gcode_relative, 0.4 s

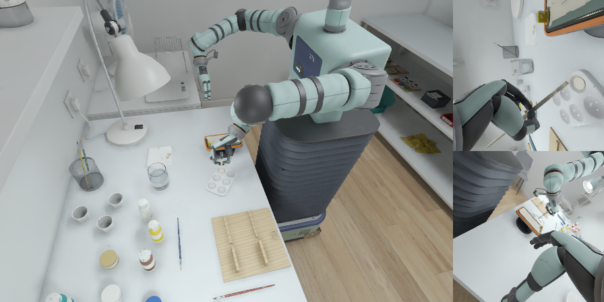R 416 -246 126, 0 0 -100, -1 100 0, 81, tips 13 -16 101, 18 94 102, 3 95 103. L 428 164 92, 12 69 -71, -99 17 0, 0, tips 15 -30 90, 16 -45 91, 5 -38 54. Base. Camera 546 694 756, -17 -66 -73, -98 21 4

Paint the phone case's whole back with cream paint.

T1 G91 G1 X0.1 Y-0.5 Z-0.2
T2 G91 G1 X-0.4 Y2.0 Z-2.8
